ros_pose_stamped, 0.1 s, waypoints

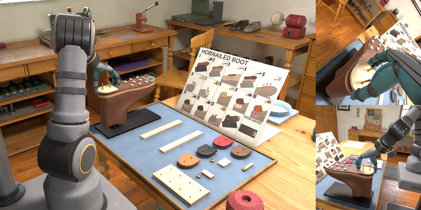R 367 351 192, 0 -3 -100, 100 -1 0, 64, tips 13 0 105, 17 76 106, 3 77 105. Base. Camera -140 -553 609, 58 69 -43, 76 -64 -1
pose: {position: {x: 0.3670, y: 0.3505, z: 0.1920}, orientation: {x: 0.712, y: 0.702, z: -0.009, w: 0.011}}
gripper: {position: 0.0643}
thumb: {thumb_x: 0.0132, thumb_y: -0.0004, thumb_z: 0.1045}
index: {index_x: 0.0174, index_y: 0.0764, index_z: 0.1055}
middle: {middle_x: 0.0033, middle_y: 0.0766, middle_z: 0.1053}
base: {forward: 0.0000, left: 0.0000, turn_left: 0.000}

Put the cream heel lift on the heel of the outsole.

pose: {position: {x: 0.3672, y: 0.3505, z: 0.1908}, orientation: {x: 0.712, y: 0.702, z: -0.008, w: 0.011}}
gripper: {position: 0.0645}
thumb: {thumb_x: 0.0132, thumb_y: -0.0008, thumb_z: 0.1047}
index: {index_x: 0.0174, index_y: 0.0775, index_z: 0.1056}
middle: {middle_x: 0.0033, middle_y: 0.0778, middle_z: 0.1053}
base: {forward: 0.0009, left: -0.0006, turn_left: 0.000}
